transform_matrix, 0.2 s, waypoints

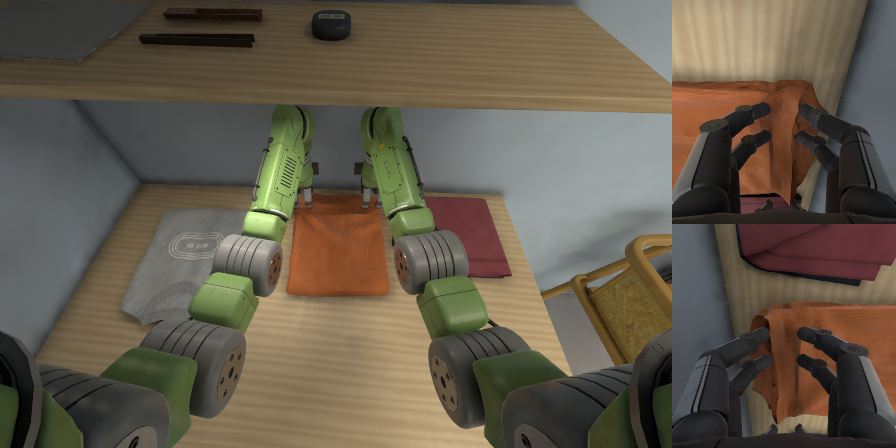R 645 -100 91, 7 0 -100, -100 0 -7, 30, tips 18 -23 146, 18 23 146, -18 23 146, -18 -23 146. L 645 92 91, 7 0 -100, 100 0 7, 31, tips 18 23 147, 18 -23 147, -18 -23 147, -18 23 147. Base. Head 0 54. Camera 108 0 711, 58 0 -82, 0 -100 0
right matrix: -0.002 -0.997 0.072 0.645 -1.000 0.001 -0.003 -0.100 0.003 -0.072 -0.997 0.091; gripper: 0.030; thumb: 0.018 -0.023 0.146; index: 0.018 0.023 0.146; middle: -0.018 0.023 0.146; ring: -0.018 -0.023 0.146
left matrix: -0.001 0.997 0.072 0.645 1.000 0.000 0.002 0.092 0.002 0.072 -0.997 0.091; gripper: 0.031; thumb: 0.018 0.023 0.147; index: 0.018 -0.023 0.147; middle: -0.018 -0.023 0.147; ring: -0.018 0.023 0.147
base: 0.000 0.000 0.000
head: -0.001 0.950

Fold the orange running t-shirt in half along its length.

right matrix: -0.001 -0.997 0.072 0.646 -1.000 0.001 -0.002 -0.100 0.002 -0.072 -0.997 0.090; thumb: 0.018 -0.024 0.146
left matrix: 0.000 0.998 0.070 0.646 1.000 0.000 0.002 0.092 0.002 0.070 -0.998 0.091; gripper: 0.030; thumb: 0.018 0.024 0.147; middle: -0.018 -0.024 0.147; ring: -0.018 0.024 0.147
